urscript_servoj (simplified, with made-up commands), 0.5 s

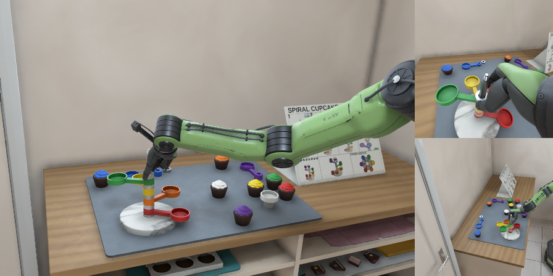R joints 25 48 68 -91 115, 473 -663 167, 34 -26 -91, -60 -80 0, 17, tips 16 23 124, 15 66 125, 7 44 65, -10 43 57. Torso joints 823. Base. Camera 723 414 671, -34 -88 -34, -94 35 5
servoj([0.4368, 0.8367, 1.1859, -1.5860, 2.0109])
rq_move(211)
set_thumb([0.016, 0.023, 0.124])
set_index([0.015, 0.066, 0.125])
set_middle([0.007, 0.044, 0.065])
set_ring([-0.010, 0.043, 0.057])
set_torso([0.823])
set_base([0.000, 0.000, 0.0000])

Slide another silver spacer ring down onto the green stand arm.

servoj([0.4377, 0.8370, 1.1853, -1.5863, 2.0105])
rq_move(190)
set_thumb([0.015, 0.016, 0.124])
set_index([0.015, 0.074, 0.125])
set_middle([0.007, 0.044, 0.066])
set_ring([-0.010, 0.042, 0.058])
set_base([0.000, 0.000, -0.0002])
